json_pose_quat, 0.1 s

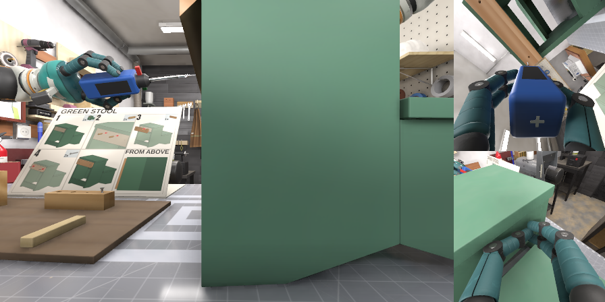R 624 63 1237, 24 85 -47, 96 -27 0, 0, tips 0 -2 142, 12 5 147, -12 3 147. L 461 426 1230, 46 -89 4, 64 30 -71, 35, tips 0 29 145, 12 -23 146, -12 -23 145. Base. Head 25 0. Camera 189 38 1080, 91 42 0, 42 -91 0
{"right": {"position": [0.624, 0.063, 1.237], "rotation": [0.312, -0.684, -0.518, -0.409], "gripper": 0.000, "thumb": [0.000, -0.002, 0.142], "index": [0.012, 0.005, 0.147], "middle": [-0.012, 0.003, 0.147]}, "left": {"position": [0.461, 0.426, 1.230], "rotation": [0.426, 0.104, 0.686, -0.581], "gripper": 0.035, "thumb": [0.000, 0.029, 0.145], "index": [0.012, -0.023, 0.146], "middle": [-0.012, -0.023, 0.145]}, "base": [0.000, 0.000, 0.000], "head": [0.438, 0.000]}

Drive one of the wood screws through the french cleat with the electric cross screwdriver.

{"right": {"position": [0.617, 0.074, 1.237], "rotation": [0.314, -0.680, -0.524, -0.407], "thumb": [0.000, -0.004, 0.143], "index": [0.012, -0.001, 0.145], "middle": [-0.012, -0.002, 0.145]}, "left": {"position": [0.462, 0.417, 1.232], "rotation": [0.423, 0.109, 0.687, -0.580], "gripper": 0.020, "thumb": [0.000, -0.009, 0.128], "index": [0.012, 0.006, 0.134], "middle": [-0.012, 0.004, 0.135]}, "head": [0.436, 0.001]}
